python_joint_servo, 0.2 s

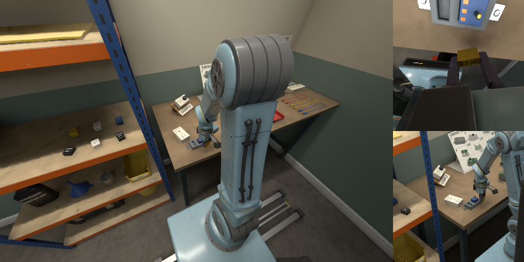R joints 1 11 -12 134 -6 41 -46, 382 -62 73, 0 1 -100, 34 -94 -1, 35. Torso joints 465. Camera 14 151 595, 64 -29 -71, -42 -91 0
arm.servo_j([0.013, 0.188, -0.202, 2.345, -0.110, 0.719, -0.809])
arm.gripper.move(0.035)
torso.move(0.465)

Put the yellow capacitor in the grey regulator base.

arm.servo_j([0.026, 0.184, -0.167, 2.318, -0.138, 0.755, -0.950])
arm.gripper.move(0.024)
